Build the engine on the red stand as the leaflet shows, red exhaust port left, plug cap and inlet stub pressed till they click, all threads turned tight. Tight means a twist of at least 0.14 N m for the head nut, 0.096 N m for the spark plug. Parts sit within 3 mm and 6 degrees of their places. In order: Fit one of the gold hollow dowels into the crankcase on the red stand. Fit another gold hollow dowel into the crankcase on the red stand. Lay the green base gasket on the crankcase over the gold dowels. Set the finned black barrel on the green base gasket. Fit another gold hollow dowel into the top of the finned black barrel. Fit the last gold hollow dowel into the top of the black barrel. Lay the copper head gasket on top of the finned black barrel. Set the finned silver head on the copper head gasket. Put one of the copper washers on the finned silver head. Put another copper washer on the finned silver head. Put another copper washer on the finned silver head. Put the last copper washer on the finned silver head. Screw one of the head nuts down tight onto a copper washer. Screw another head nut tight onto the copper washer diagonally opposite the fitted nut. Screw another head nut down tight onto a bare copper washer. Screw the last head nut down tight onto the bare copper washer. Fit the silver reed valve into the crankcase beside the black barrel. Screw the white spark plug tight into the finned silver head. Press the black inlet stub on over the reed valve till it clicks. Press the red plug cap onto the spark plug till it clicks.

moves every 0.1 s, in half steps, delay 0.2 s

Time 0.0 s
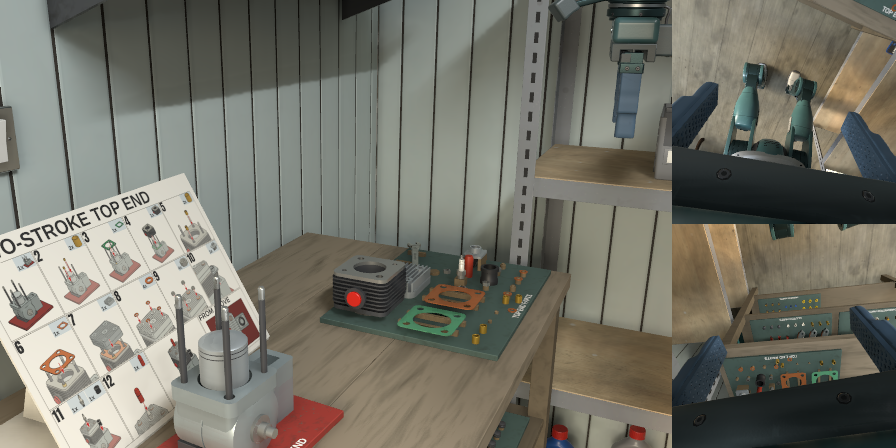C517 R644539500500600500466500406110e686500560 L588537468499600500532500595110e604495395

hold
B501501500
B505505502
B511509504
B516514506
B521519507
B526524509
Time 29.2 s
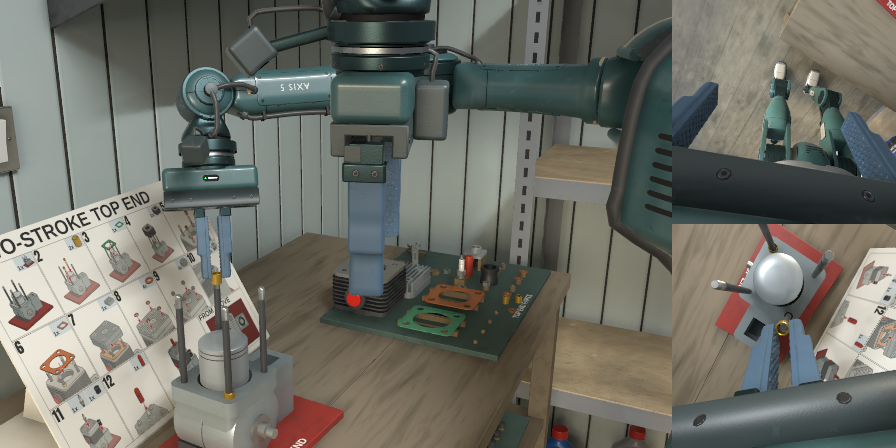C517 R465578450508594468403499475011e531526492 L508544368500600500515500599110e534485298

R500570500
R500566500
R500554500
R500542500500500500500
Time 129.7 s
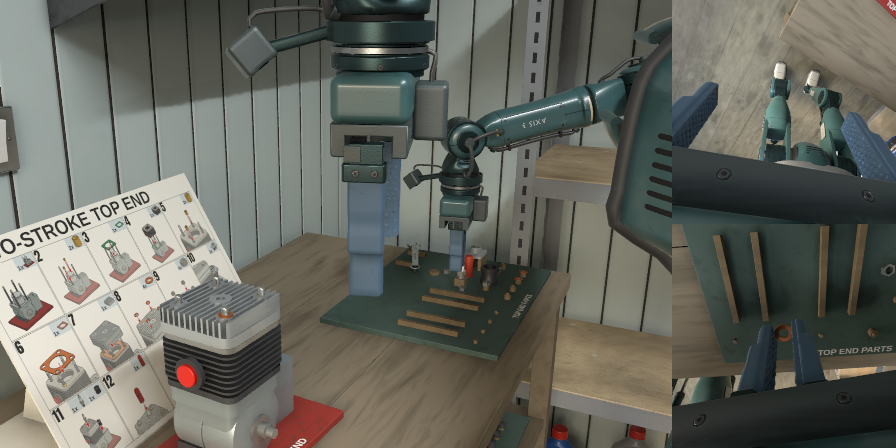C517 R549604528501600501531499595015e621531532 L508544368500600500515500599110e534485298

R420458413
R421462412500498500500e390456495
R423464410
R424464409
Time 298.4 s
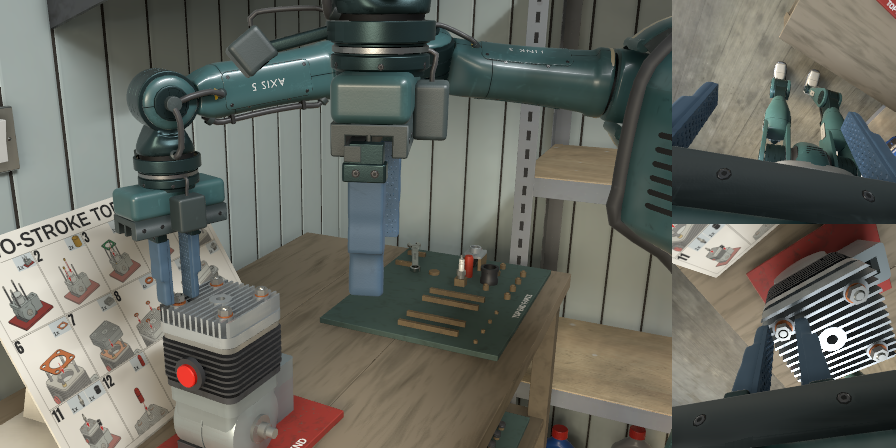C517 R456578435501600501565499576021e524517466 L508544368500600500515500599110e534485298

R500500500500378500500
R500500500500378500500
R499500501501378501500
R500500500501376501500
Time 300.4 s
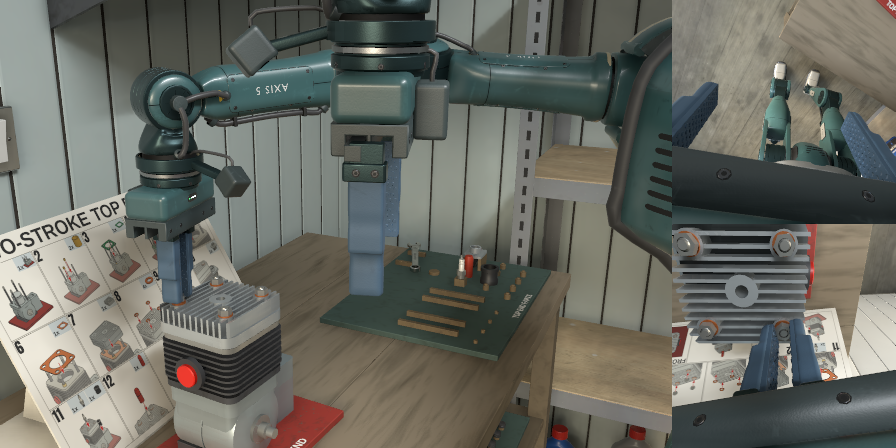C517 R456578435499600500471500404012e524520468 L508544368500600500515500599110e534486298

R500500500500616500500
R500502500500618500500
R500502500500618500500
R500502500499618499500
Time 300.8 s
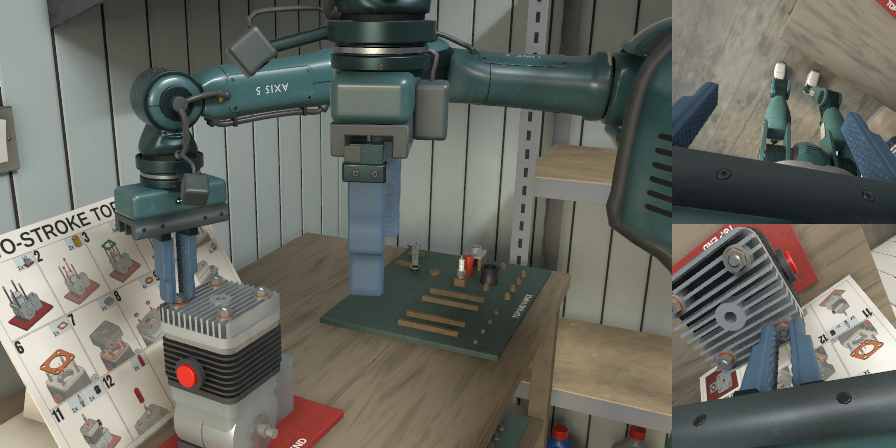C517 R456578435499600501419500442012e524519468 L508544368500600500515500599110e534486298

R500502500499618499500
R500502500500618500500e500490494
R500502500500618500500
R500502500500618500500
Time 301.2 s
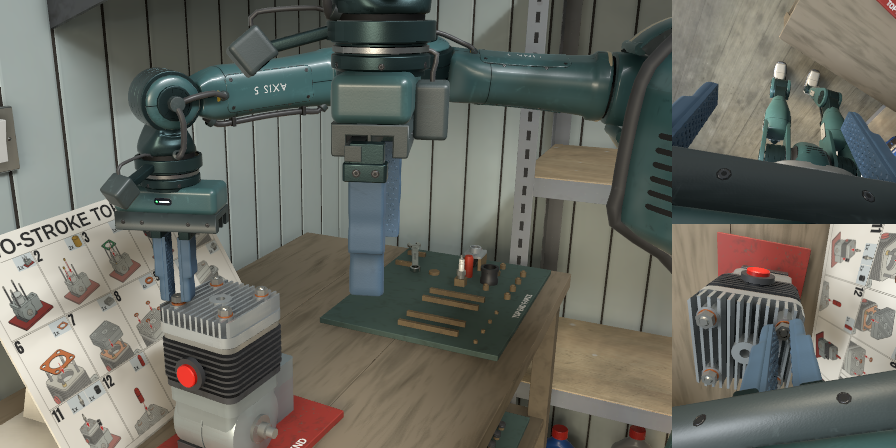C517 R456578435500600502403499524012e524519467 L508544368500600500515500599110e534486298

R500502500500618500500
R500502500500618500500
R500502500500618500500
R500502500500618500500
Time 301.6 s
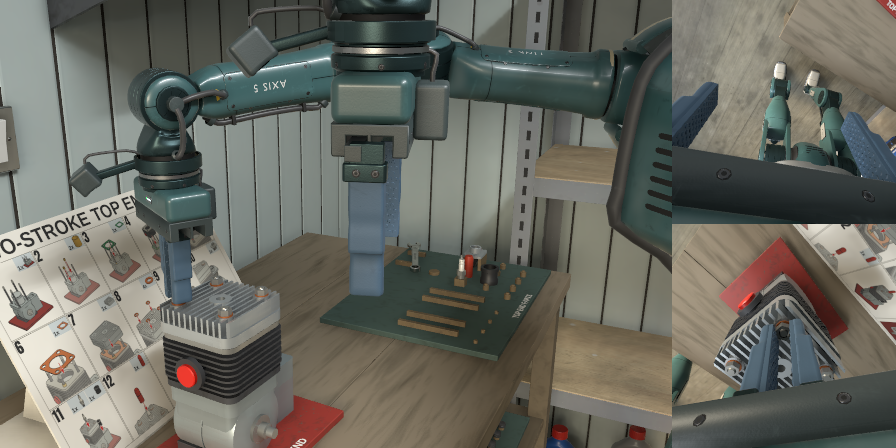C517 R456578435500600501455499589012e524518467 L508544368500600500515500599110e534486298

R500502500500618500500
R500502500500618500500
R500502500499618499500
R500502500499618499500
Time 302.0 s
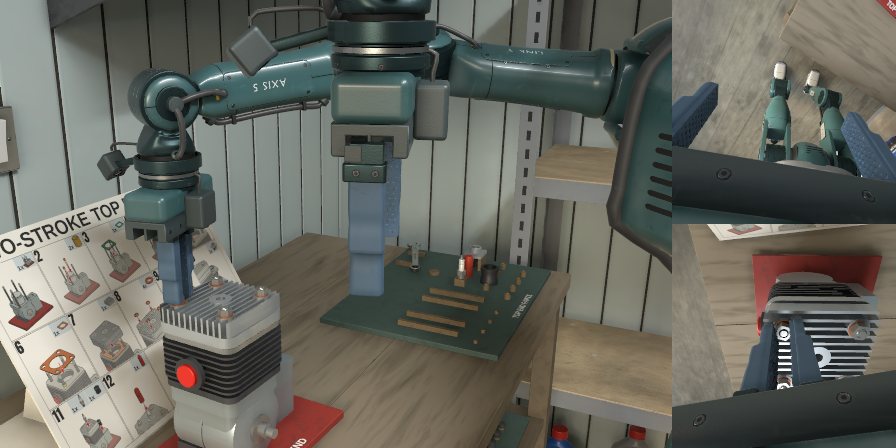C517 R456578435500600501539499592012e524517466 L508544368500600500515500599110e534486298

R500502500500618500500
R500502500500618500500
R500502500499618499500
R500502500499618499500
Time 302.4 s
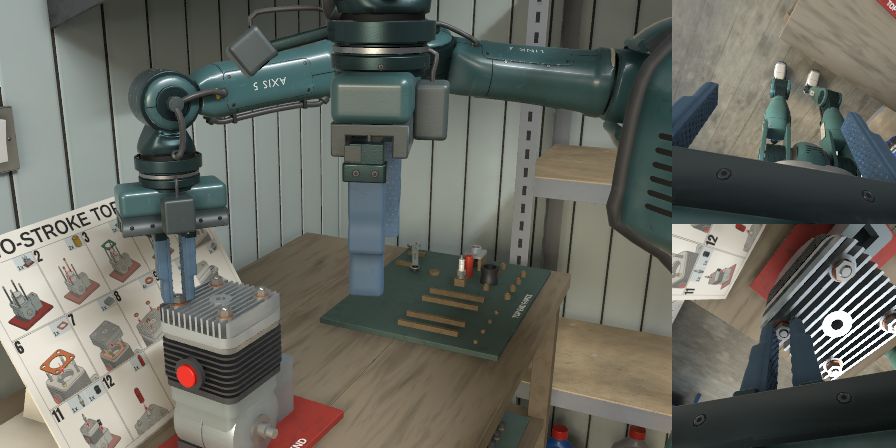C517 R456578434500600500595500530012e524516466 L508544368500600500515500599110e534486298

R500502500500618500500
R500502500500610500500e500490497
R501502501499576499500
R501502501499540499510
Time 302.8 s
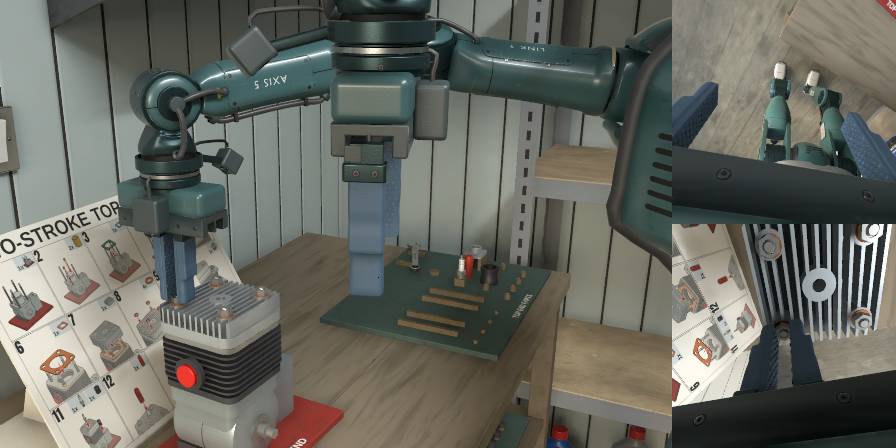C517 R456578434499600500585501448012e524515467 L508544368500600500515500599110e534486298

R501502501500516500509
hold
R499498499500500500500
hold
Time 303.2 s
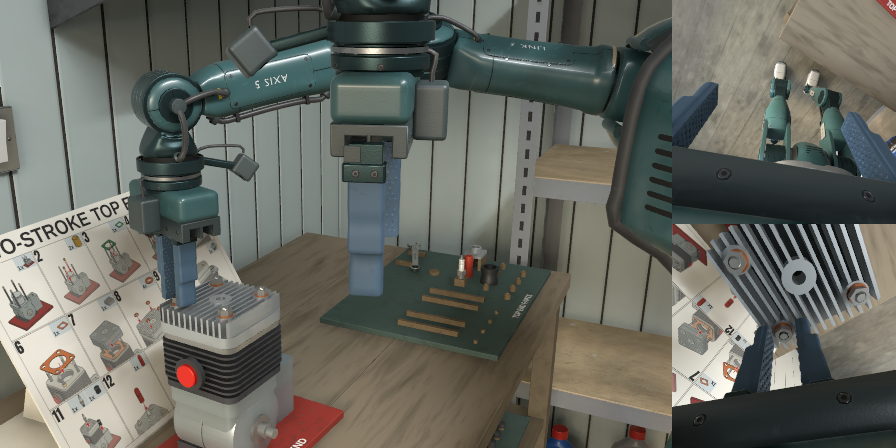C517 R456578435499600500568501426021e524514467 L508544368500600500515500599110e534486298

hold
hold
R501500501500450500500
R500500500500400500500
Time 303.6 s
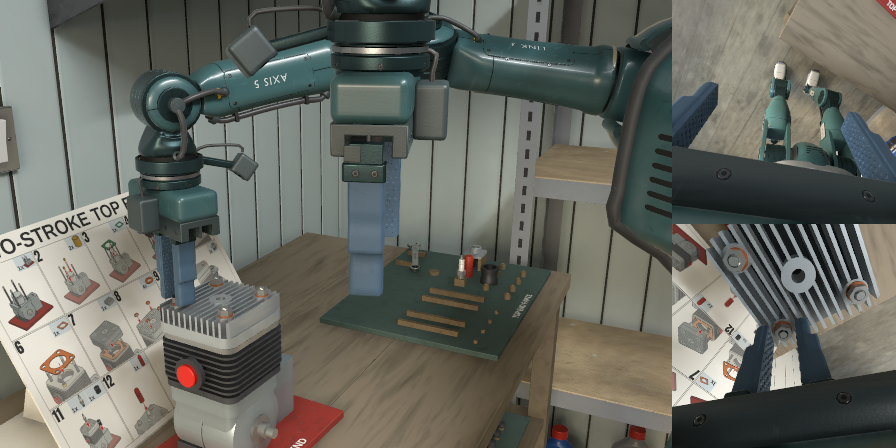C517 R456578434499600500568501426021e524514466 L508544368500600500515500599110e534486298

R500500500500380500500
R500500500500378500500
R500500500501378501500
R500500500501378501500
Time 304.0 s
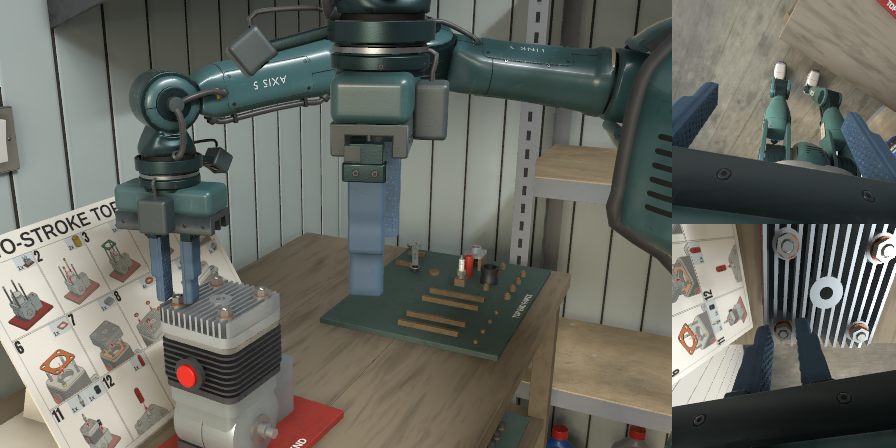C517 R456578434500600500599500485021e524515466 L508544368500600500515500599110e534486298

R500500500500378500500
R500500500500378500500
R500500500501378501500
R500500500501378501500
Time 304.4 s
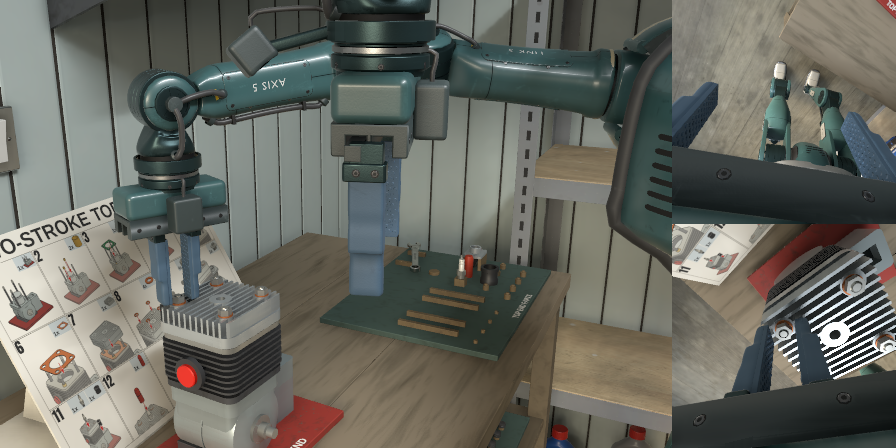C517 R456578435501600500580499559021e524517466 L508544368500600500515500599110e534486298

R499500501500378500500
R499500501500378500500
R500500500500376500500e500498500
R500500500500376500500
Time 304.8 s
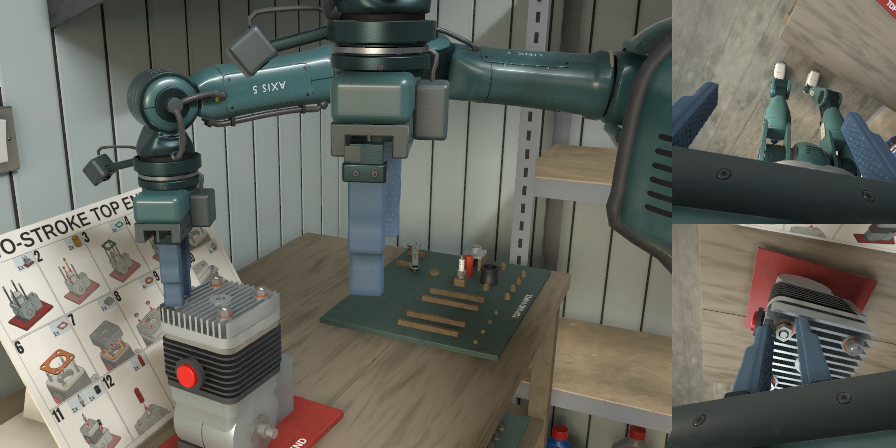C517 R456578435500600501493499600021e524518466 L508544368500600500515500599110e534486298

R500500500500378500500
R500500500501378501500
R500500500501378501500
R500500500500378500500
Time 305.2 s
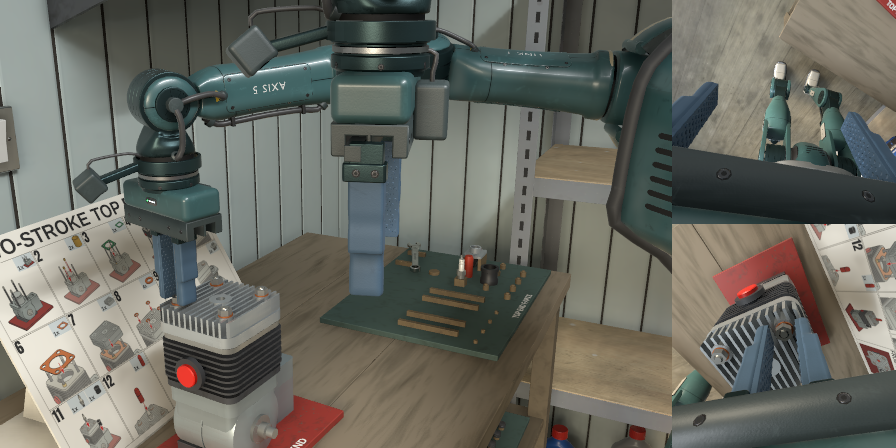C517 R456578435500600502418499557021e524518466 L508544368500600500515500599110e534486298

R500500500500378500500
R500500500500378500500
R500500500500378500500
R500500500500380500500
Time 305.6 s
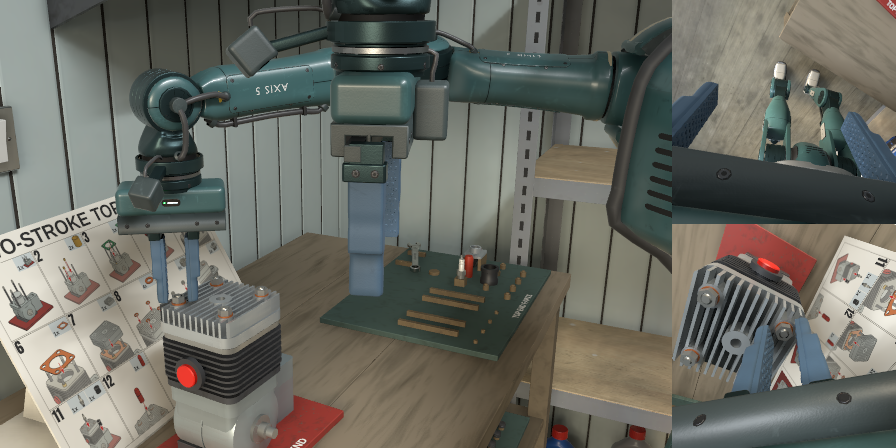C517 R456578435499600502404499471021e524519468 L508544368500600500515500599110e534486298

R500500500500392500500
R500500500500410500479
R500500500501448501500
R500500500500480500500
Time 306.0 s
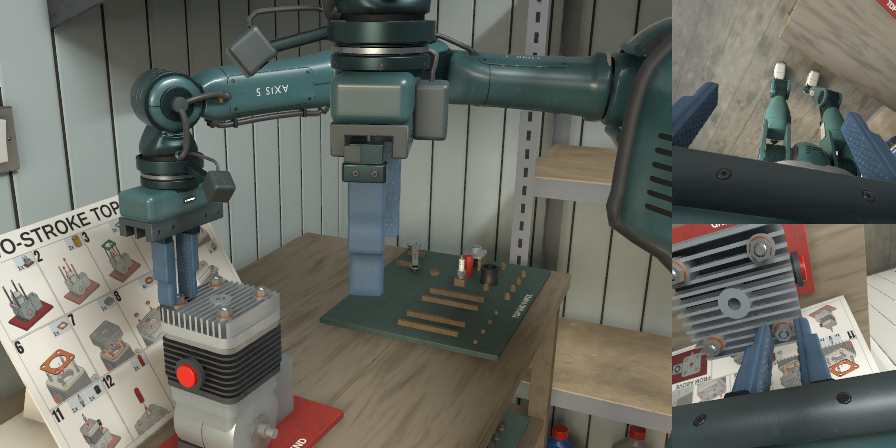C517 R456578435499600500456500410021e524520469 L508544368500600500515500599110e534486298

hold
hold
hold
R500500500500550500500
R500500500500598500500
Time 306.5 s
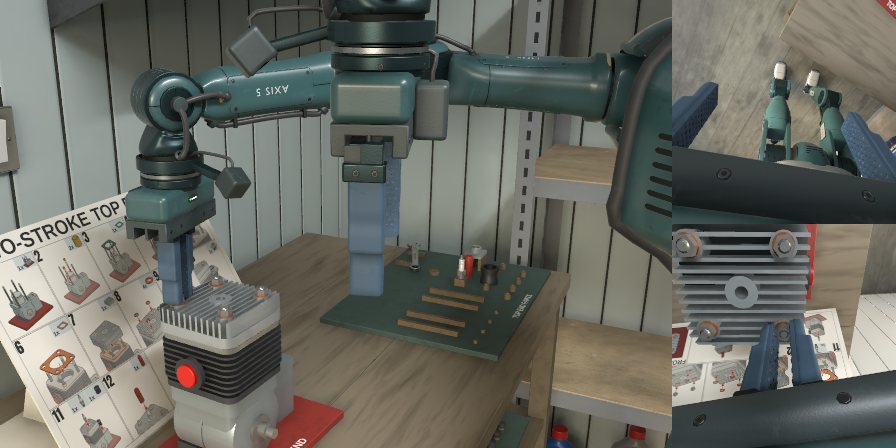C517 R456578435499600500471500404012e524520469 L508544368500600500515500599110e534486298

R500500500500616500500
R500500500500616500500e500488494
R500500500499618499500
R500500500499618499500
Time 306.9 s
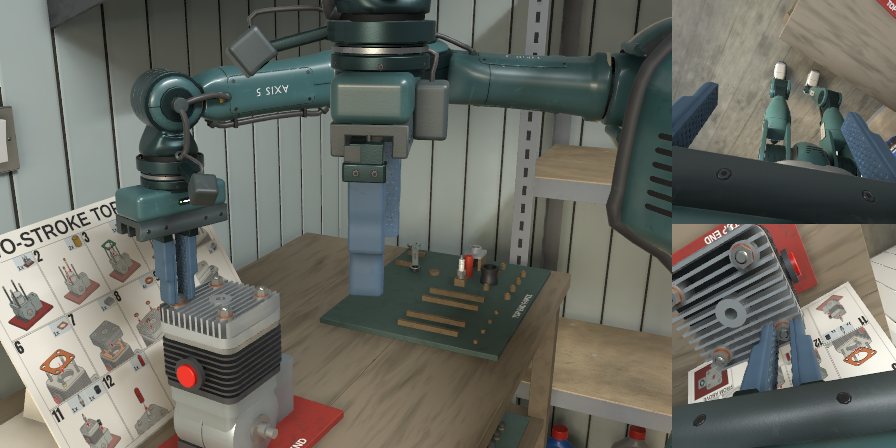C517 R456578435499600501425500434012e524520468 L508544368500600500515500599110e534486298

R500502500500618500500
R500502500500618500500
R500502500500618500500
R500502500500618500500
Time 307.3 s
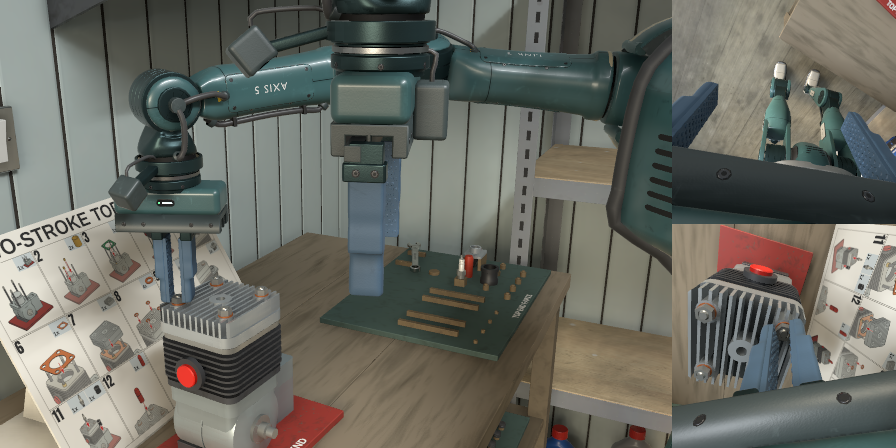C517 R456578435499600502401499514012e524518467 L508544368500600500515500599110e534486298

R500502500500618500500
R500502500499618499500
R500502500499618499500
R500502500500618500500
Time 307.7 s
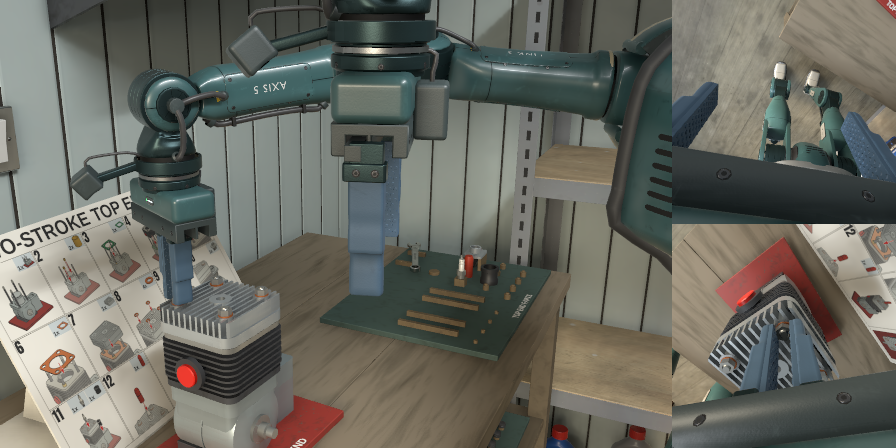C517 R456578435500600502438498578012e524518466 L508544368499600500515500599110e534486298

R500502500500618500500
R500502500500618500500
R500502500500618500500
R500502500500618500500
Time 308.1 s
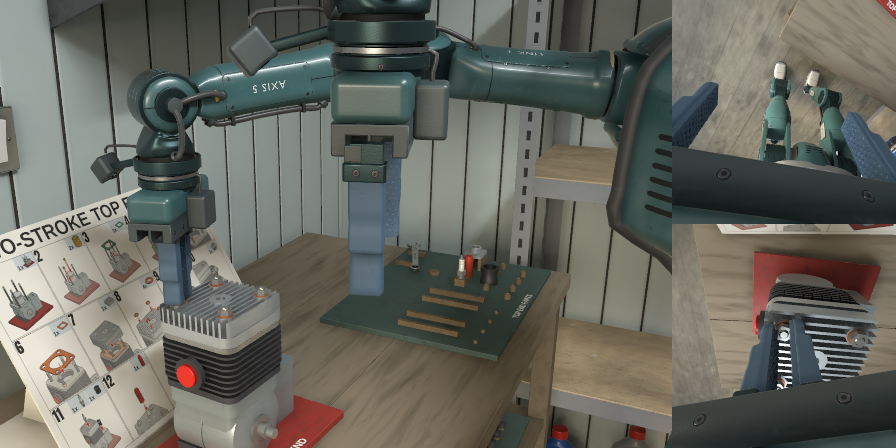C517 R456578435500600501519499598012e524517466 L508544368500600500515500599110e534486298

R500502500499618499500
R500502500499612499500
R500502500500580500500
R500502500500544500500
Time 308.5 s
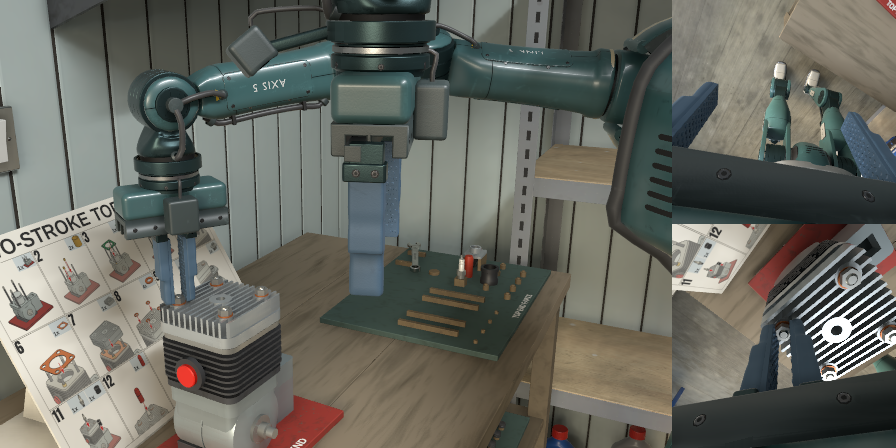C517 R456578435500600500591500540012e524517466 L508544368500600500515500599110e534486298

R500502500500518500500
hold
hold
R501502501500500500510
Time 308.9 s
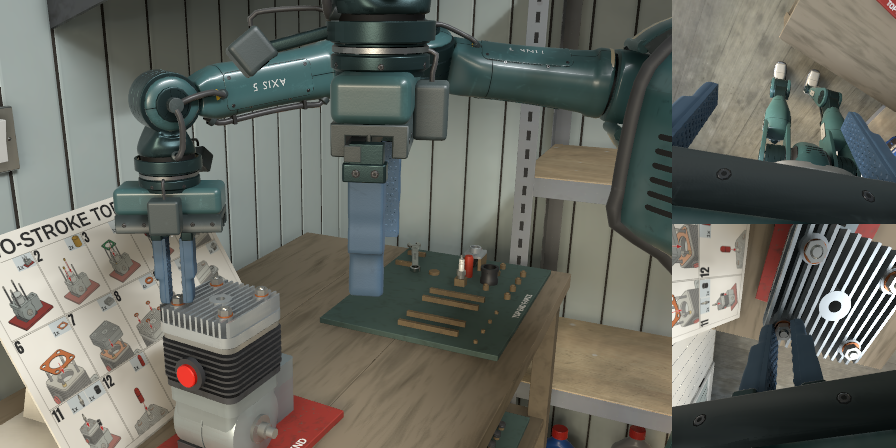C517 R456578434500600500600500503013e524516467 L508544368500600500515500599110e534486298

R501502501500500500508
hold
hold
hold
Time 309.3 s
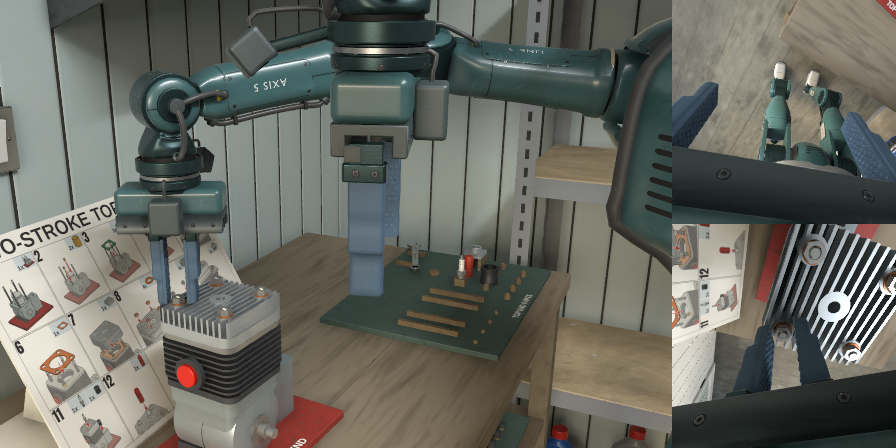C517 R456578435500600500600500503023e524516467 L508544368500600500515500599110e534486298

hold
R503482503
R507466510500496500500e505474514
R523466533499484499500e516464548
R542478559496472498500
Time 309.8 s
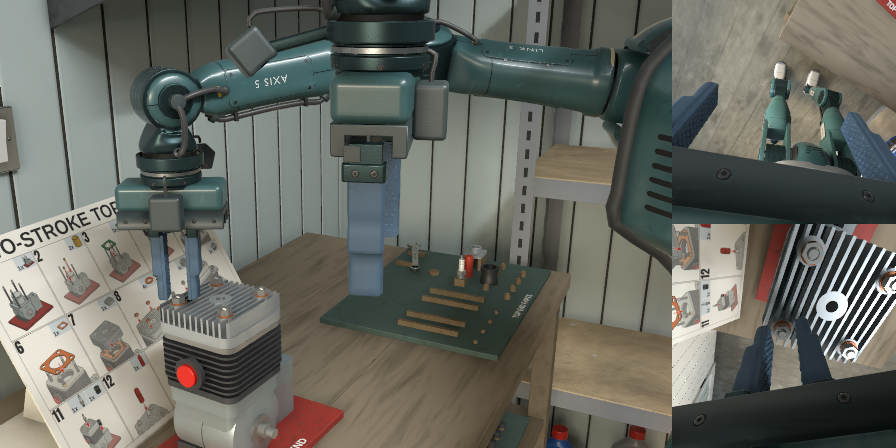C517 R457576435500600500600500503021e524515467 L508544368500600500515500599110e534486298

R559480579494462500500
R566478589494456500503
R571476595496454498500
R573480597494452497500
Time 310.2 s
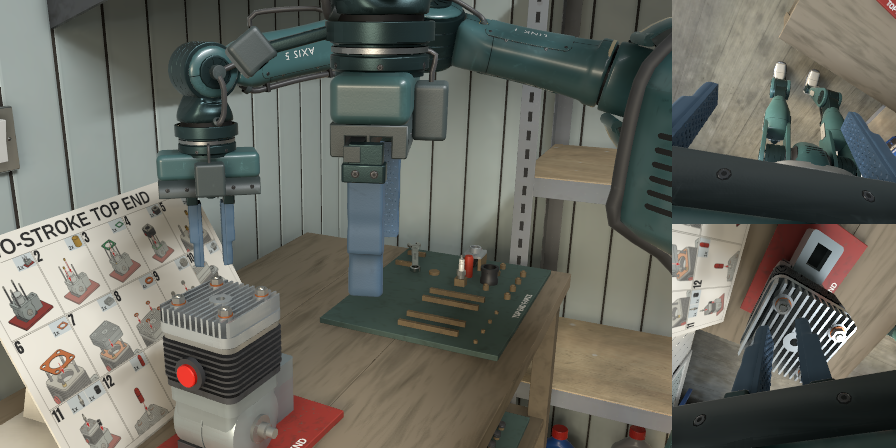C517 R466571448500600497597500525021e529508484 L508544369500600500515500599110e534486298

R574484598494452497500
R574490601496452496500
R574494601496452496500
R574498601496452496503
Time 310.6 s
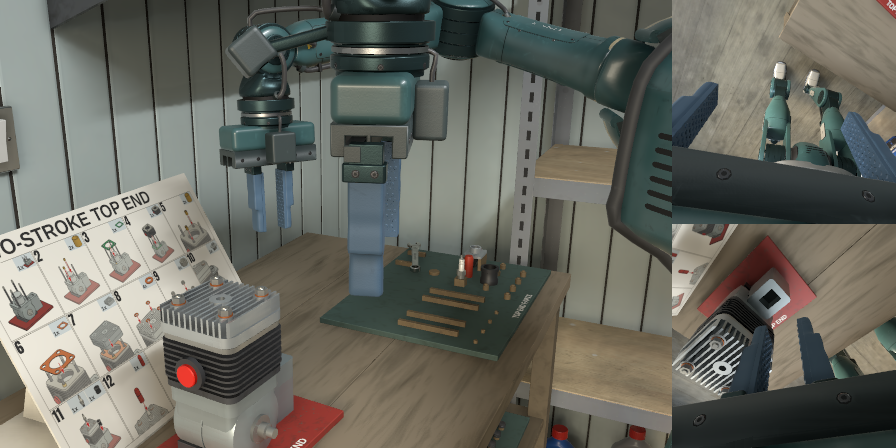C517 R482567469503600494582501557024e543506506 L508544368500600500515500599110e534486298

R574504601496452496500e578510558
R574508601497452494500
R575514599499452493500
R573520599499452496500
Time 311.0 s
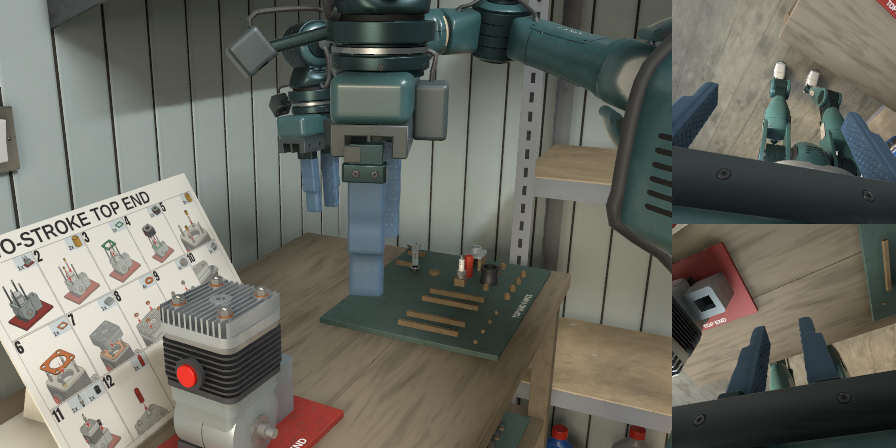C517 R498567490509599493558501582027e560509521 L508544368500600500515500599110e534486298

R573526599499452496500
R573528599499452493503
R571532598500452492500
R570536599500452494500
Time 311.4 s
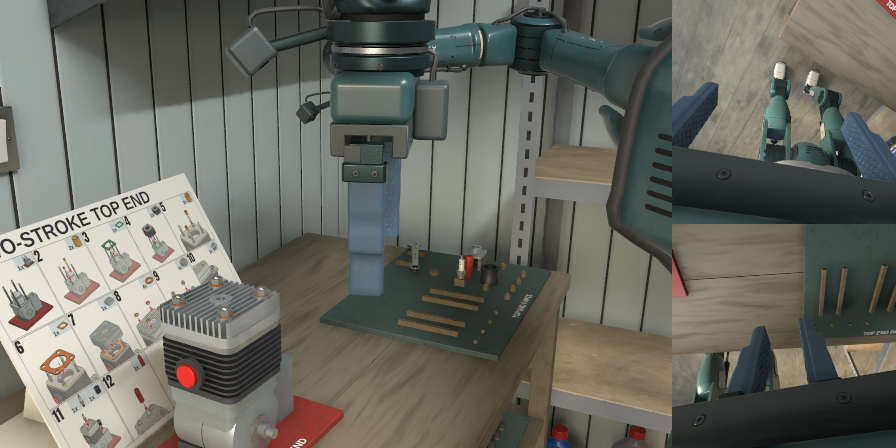C517 R514572511515599495526501597027e577514530 L508544368500600500515500599110e534486298

R570538599502452496500
R570536599503452494500
R571536598503450494500
R570538599503450494500
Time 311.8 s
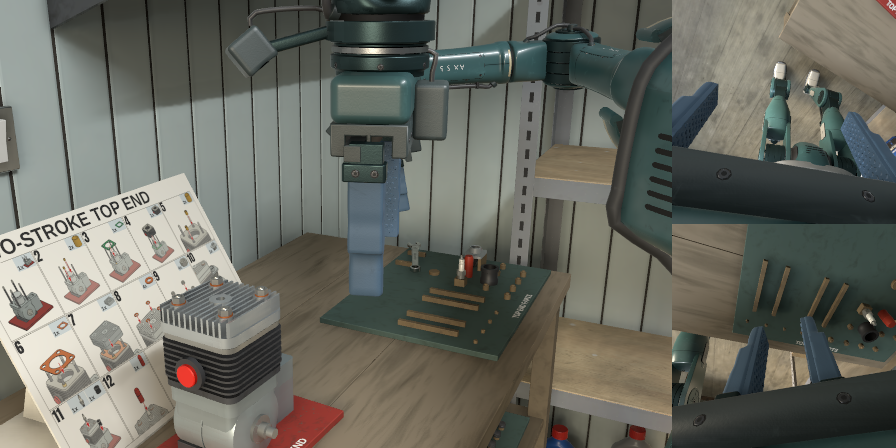C517 R529579532519598501491500600030e592520534 L508544368500600500515500599110e534486298

R570538599503452494503
R568536598503452494500
R568536598503452494500
R567536599504452496500
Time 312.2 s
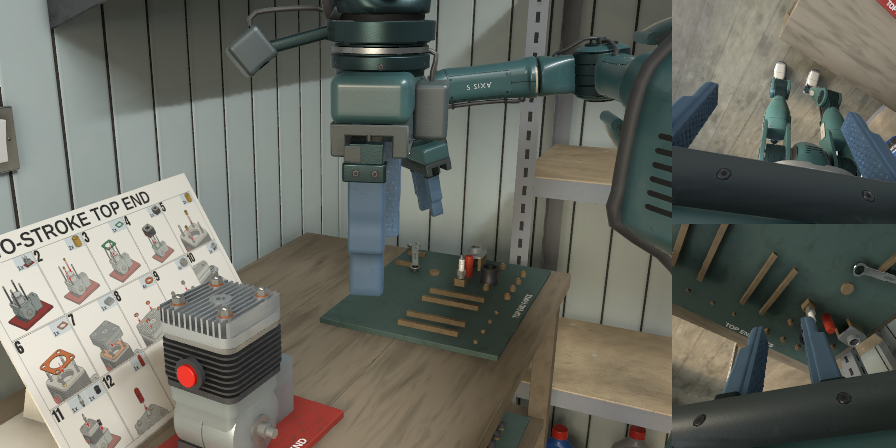C517 R544587553522597510457500590033e604525535 L508544368500600500515500599110e534486298

R567538599506450494500e541516491
R567536599507450496500e540518490
R563534595506454497500e536516491
R557536586506458497503
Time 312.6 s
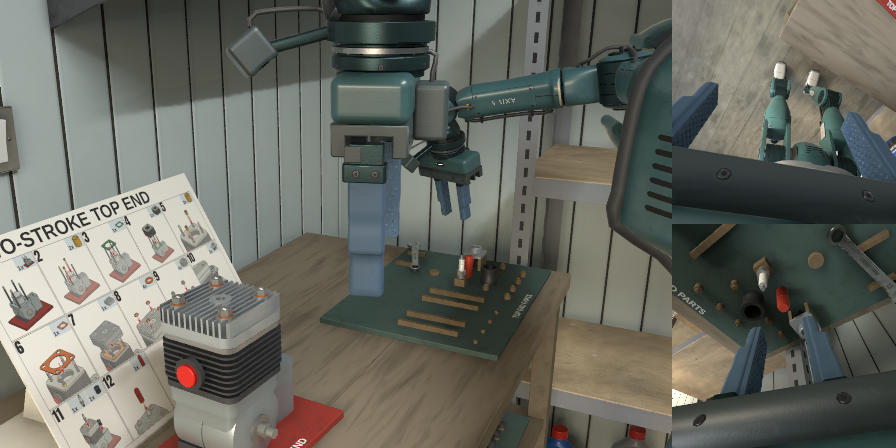C517 R559596574520596520428501570033e614528534 L508544368500600500515500599110e534486298

R545542568506466497500
R530548546503478497500
R514544523500490500500
R504534507
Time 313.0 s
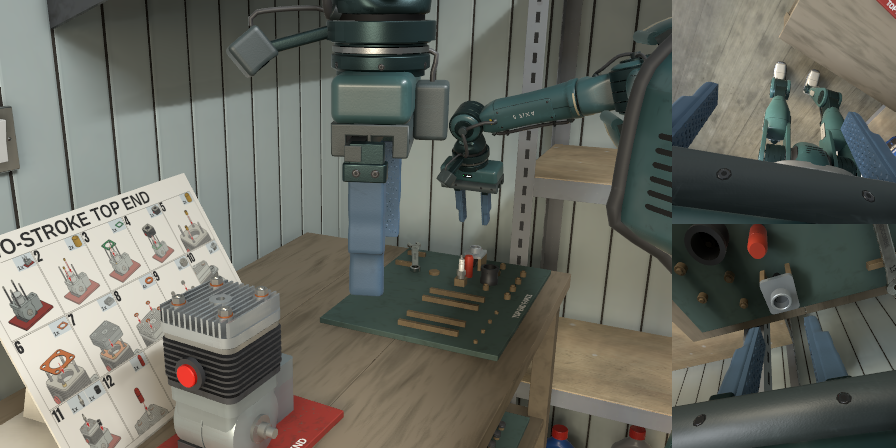C517 R570603590516595527413500550036e620530532 L508544368500600500515500599110e534486298

R503520500
hold
hold
hold
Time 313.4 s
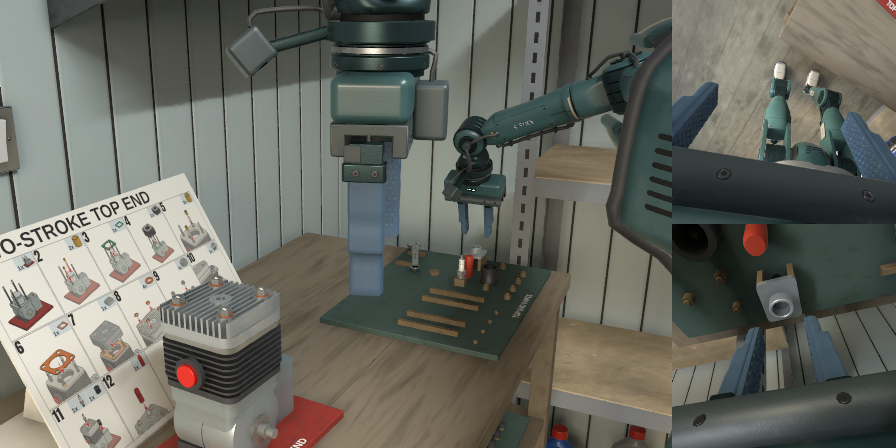C517 R572610593515595528411500546036e617529533 L508544368500600500515500599110e534486298

R499514499
R497530497
R497534497
R499532499
R500526497
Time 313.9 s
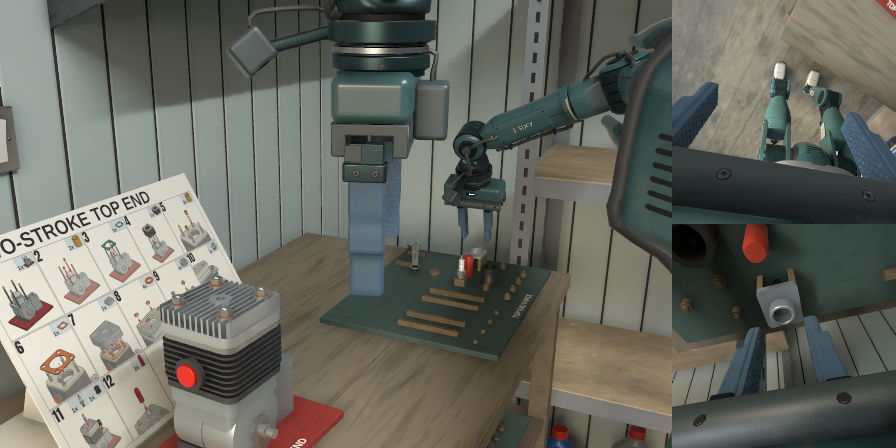C517 R572613593515595528411500546036e616529533 L508544368500600500515500599110e534486298

R501520499
R500510500
hold
hold
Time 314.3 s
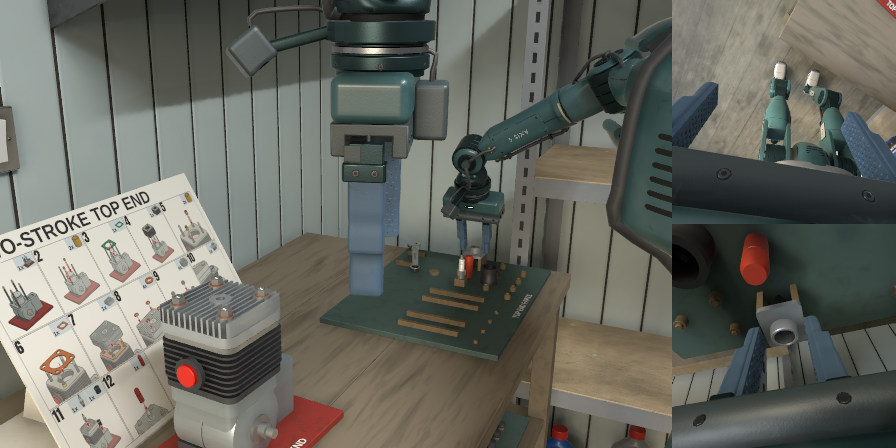C517 R572619592515595528411500546036e612529534 L508544368500600500515500599110e534486298

R500500500497498500494
hold
R500500500500500500494
hold
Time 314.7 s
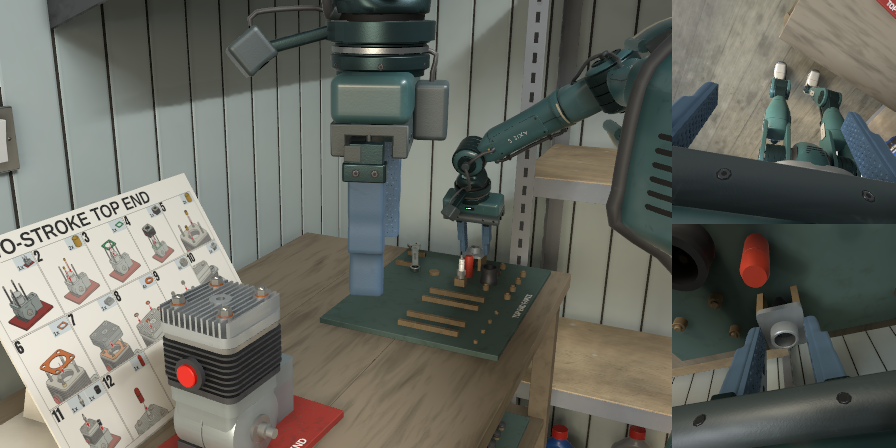C517 R572619592515595528411500545030e612529534 L508544368500600500515500599110e534486298

R500500500500500500494
hold
hold
hold
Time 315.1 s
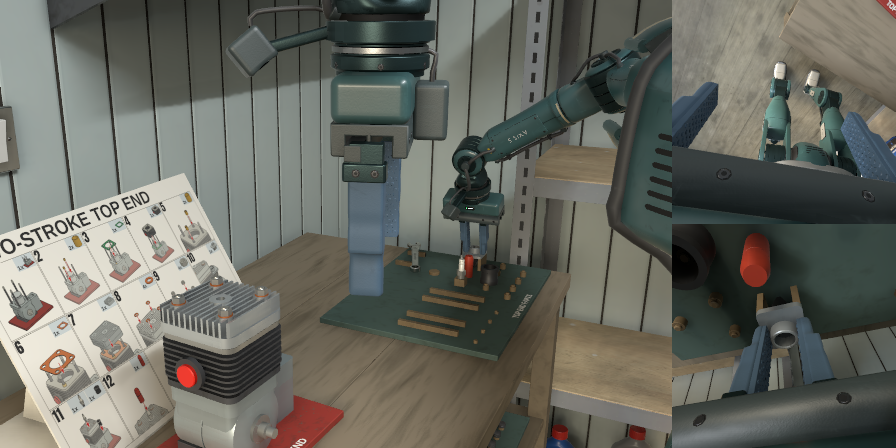C517 R572619592515595528411500545024e611529534 L508544368500600500515500599110e534486298

R500484500500500500494
R500464500
R500452500
R499450499
R494452494
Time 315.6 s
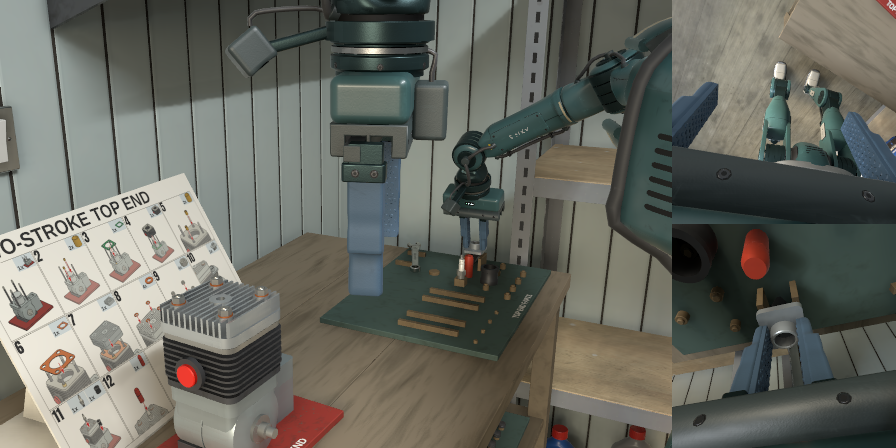C517 R571617592515595528411501545023e614529534 L508544369500600500515500599110e534486298

R489456486501506499500
R480462467501520499500
R469466450500536500500
R455472427499550501500
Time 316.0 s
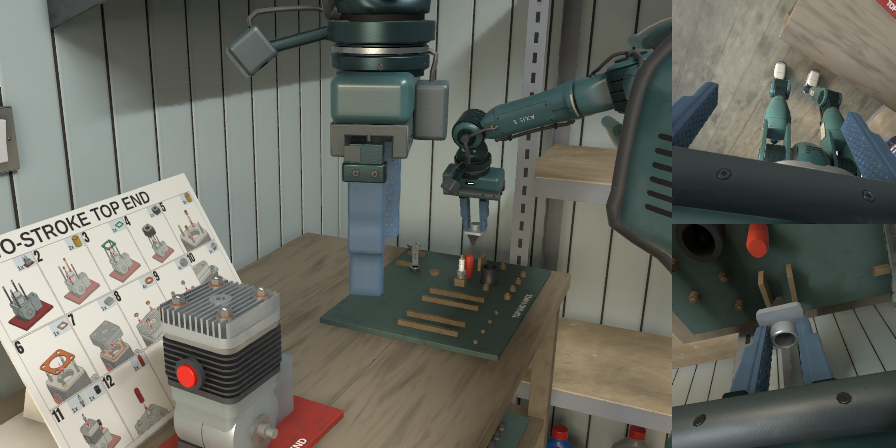C517 R570606591515595527411501546023e619529533 L508544368500600500515500599110e534486298

R444476410499562501500
R436478398499568499500
R435478394499572499500
R433480392497574500500
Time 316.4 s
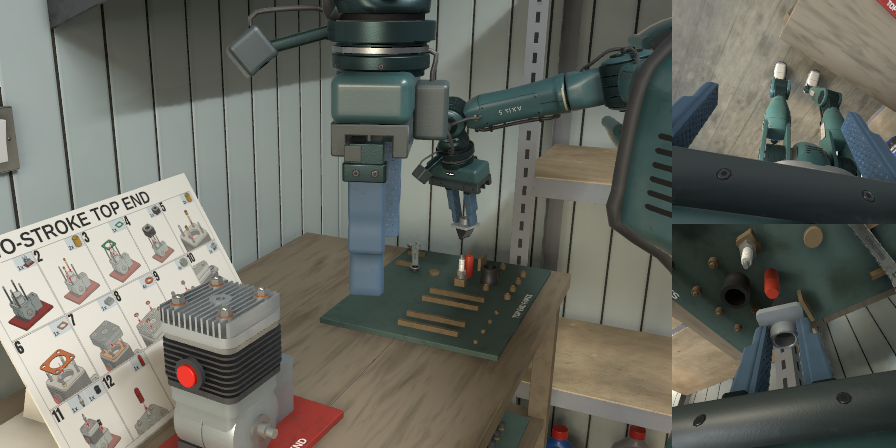C517 R561599576523595521432500574023e614528533 L508544368500600500515500599110e534486298

R432482391499574501500
R431484389499574499500
R431486389499574499500
R429490391499574501500e439488494
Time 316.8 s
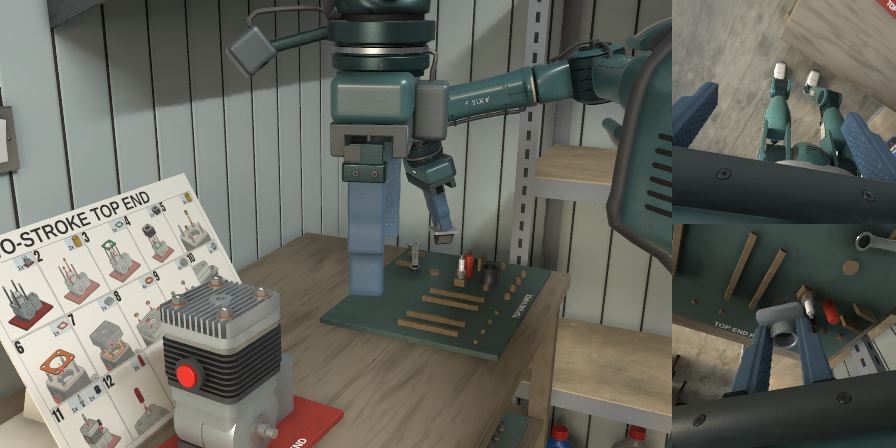C517 R549595557530595508472500596023e602525535 L508544368500600500515500599110e534486298

R428490389499574501500e439484491
R426492391499574501500
R426494391500572500500
R426496391499572499500
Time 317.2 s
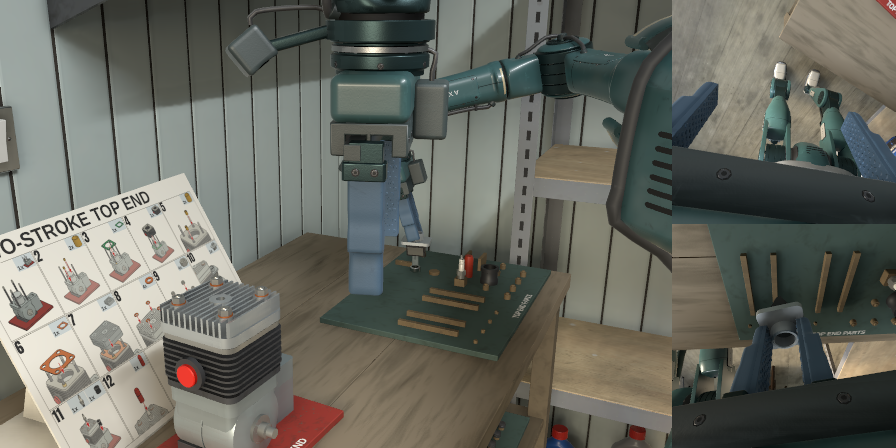C517 R532592530529595490531500595023e588523534 L508544369499600500515500599110e534485298

R425498392499574499500
R426500394500574500500
R423500393499574501500
R423500393499574501500e444490476
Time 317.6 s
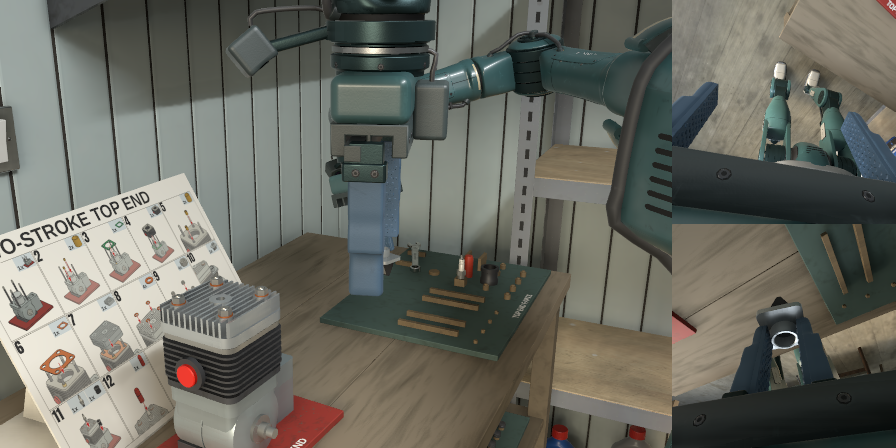C517 R518591510522595478570500571023e576522531 L508544368500600500515500599110e534486298

R423500396500574500500
R423498396500574500500
R423498396500572500500
R426500402500570500500
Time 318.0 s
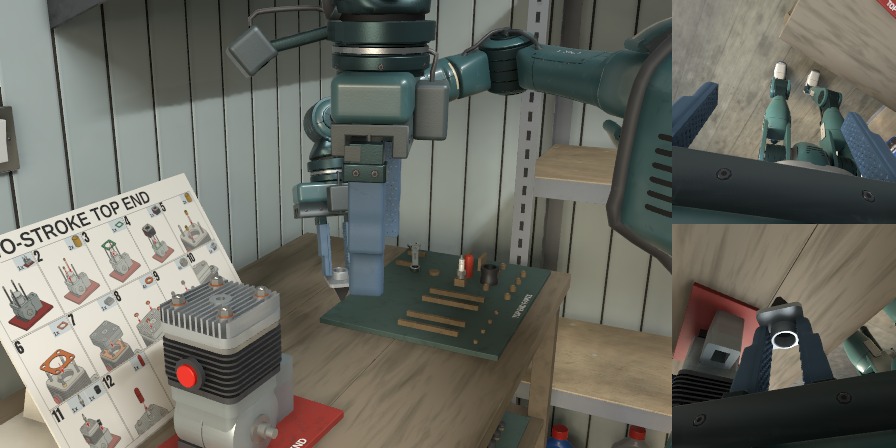C517 R499591485505595470598500518023e565520526 L508544368500600500515500599110e534486298

R430502409500566500500
R442510425500554500500
R456520442500540500500
R475528468499522501500
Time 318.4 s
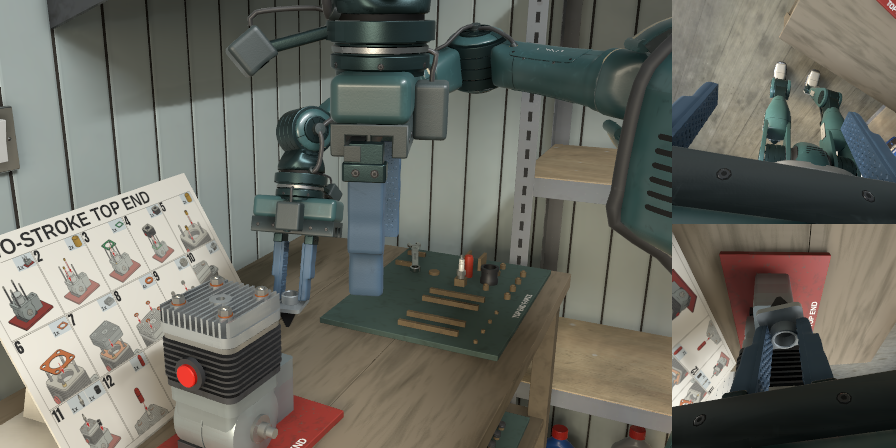C517 R484592463490595471595500468023e551519516 L508544368500600500515500599110e534486298

R492530488499508501500
R500520500
hold
hold
